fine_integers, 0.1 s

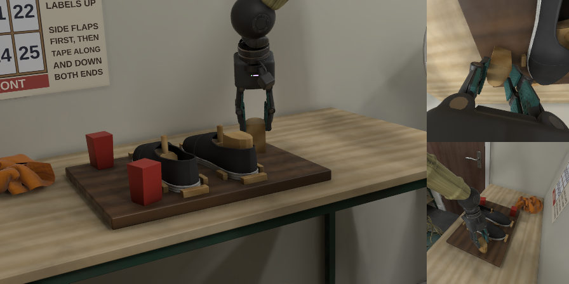R 727 -105 94, 24 -19 -95, 64 77 0, 41. Camera -215 736 392, 76 -59 -26, -62 -78 -5
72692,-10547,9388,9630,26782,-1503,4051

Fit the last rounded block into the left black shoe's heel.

72696,-10567,9518,9629,26779,-1507,2874
